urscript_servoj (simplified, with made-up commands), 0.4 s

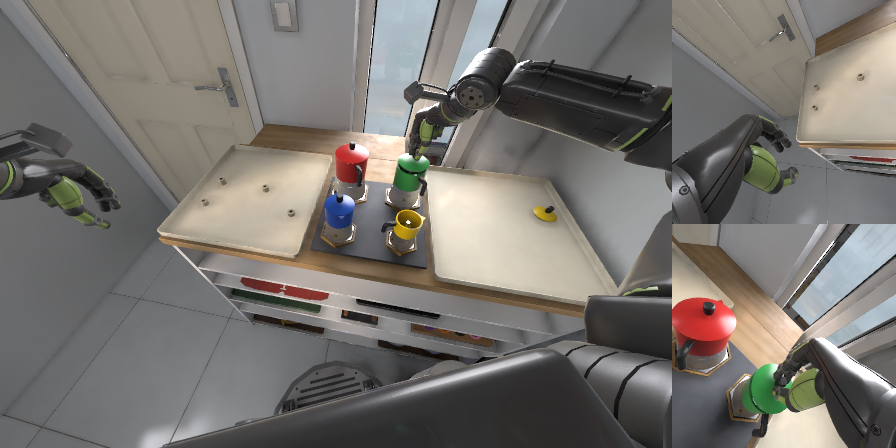R joints 114 62 -107 101 75 -66 53, 547 -317 179, 1 4 -100, 99 -15 1, 7, tips 15 32 124, 23 54 126, 6 56 125, -10 43 56, -21 42 51. L joints 103 77 -83 121 73 -83 54, 446 334 204, 1 -1 -100, -99 -17 -1, 31, tips 16 -24 124, 23 -69 125, 6 -70 125, -10 -40 66, -21 -39 59. Torso joints 407. Base. Camera 97 -15 501, 62 -13 -77, -20 -98 0
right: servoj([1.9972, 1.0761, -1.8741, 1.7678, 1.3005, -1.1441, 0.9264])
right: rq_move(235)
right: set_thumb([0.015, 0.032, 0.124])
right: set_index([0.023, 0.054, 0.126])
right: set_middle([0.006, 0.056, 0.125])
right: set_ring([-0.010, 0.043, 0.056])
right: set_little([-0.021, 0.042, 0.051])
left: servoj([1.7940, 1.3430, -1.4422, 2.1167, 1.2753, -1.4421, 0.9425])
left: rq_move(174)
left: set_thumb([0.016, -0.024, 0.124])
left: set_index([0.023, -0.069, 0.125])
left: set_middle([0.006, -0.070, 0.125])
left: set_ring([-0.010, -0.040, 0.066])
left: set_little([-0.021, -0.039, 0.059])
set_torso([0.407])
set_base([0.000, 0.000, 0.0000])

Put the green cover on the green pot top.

right: servoj([1.9768, 1.0850, -1.8769, 1.7771, 1.2807, -1.1195, 0.9394])
right: rq_move(255)
right: set_thumb([0.016, 0.044, 0.121])
right: set_index([0.022, 0.046, 0.122])
right: set_middle([0.006, 0.051, 0.123])
right: set_ring([-0.010, 0.042, 0.056])
left: set_thumb([0.015, -0.024, 0.124])
left: set_ring([-0.010, -0.040, 0.065])
set_base([0.000, 0.000, 0.0002])
